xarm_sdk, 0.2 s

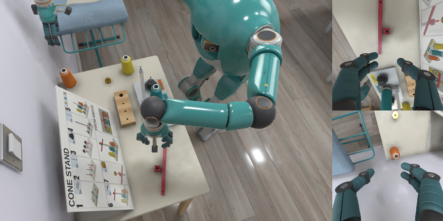R 669 -307 263, 9 -5 -100, 49 87 0, 59, tips 0 -39 145, 12 38 146, -12 38 146. L 594 237 132, -1 1 -100, 78 -62 -1, 42, tips 0 30 145, 12 -29 147, -12 -29 147. Base. Camera 784 523 964, -31 -38 -87, -79 61 2
right.set_servo_cartesian([669.1, -307.4, 263.4, 179.8, 5.7, 150.3])
right.set_gripper_position(400)
right.move_thumb(0.0, -38.7, 145.2)
right.move_index(11.5, 37.7, 146.4)
right.move_middle(-11.5, 37.8, 146.3)
left.set_servo_cartesian([593.9, 237.5, 132.0, -179.4, -0.1, 51.4])
left.set_gripper_position(283)
left.move_thumb(0.0, 29.8, 145.3)
left.move_index(11.5, -29.2, 146.9)
left.move_middle(-11.5, -29.2, 146.6)
base.move(0.0, 0.0, 0.0)

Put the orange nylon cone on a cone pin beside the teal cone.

right.set_servo_cartesian([690.6, -310.5, 221.4, 179.7, 7.1, 153.3])
right.set_gripper_position(403)
right.move_thumb(0.0, -38.9, 145.2)
right.move_index(11.5, 38.1, 146.4)
right.move_middle(-11.5, 38.1, 146.4)
left.set_servo_cartesian([593.8, 237.6, 131.9, -179.4, -0.1, 51.4])
left.set_gripper_position(279)
left.move_thumb(0.0, 30.0, 145.3)
left.move_index(11.5, -29.3, 146.9)
left.move_middle(-11.5, -28.9, 146.6)
base.move(0.1, 0.0, 0.0)
